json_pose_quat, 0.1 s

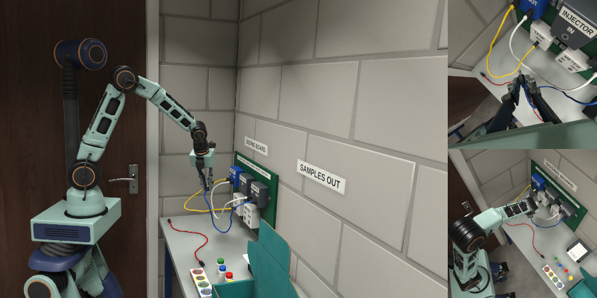R 439 310 246, 11 38 -92, 98 -21 3, 15. Base. Camera 588 -1190 700, -5 98 -19, 100 6 4
{"arm": {"position": [0.439, 0.310, 0.246], "rotation": [0.114, -0.759, -0.618, -0.169], "gripper": 0.015}, "base": [0.000, 0.000, 0.000]}

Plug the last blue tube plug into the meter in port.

{"arm": {"position": [0.458, 0.310, 0.258], "rotation": [0.103, -0.807, -0.552, -0.183], "gripper": 0.000}}
